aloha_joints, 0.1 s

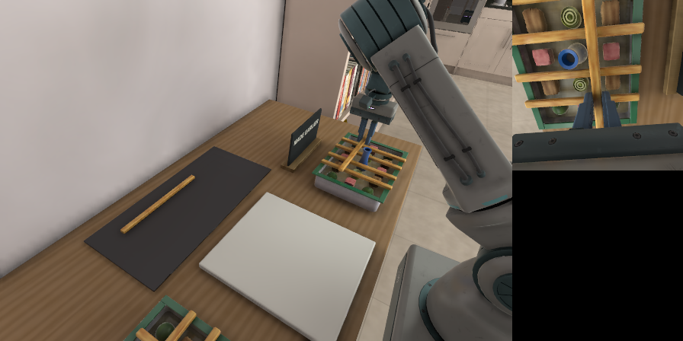R joints 12 49 -64 101 50 64 1, 350 -424 91, -1 0 -100, 100 -9 -1, 12. Torso joints 543. Base. Camera 278 387 537, 37 -70 -62, -87 -49 4
[0.218, 0.863, -1.126, 1.761, 0.866, 1.110, 0.019, 0.11, 0.543, 0.000, 0.000, 0.000]

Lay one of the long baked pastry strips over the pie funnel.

[0.227, 0.874, -1.106, 1.769, 0.878, 1.088, 0.003, 0.09, 0.543, 0.000, 0.000, 0.000]
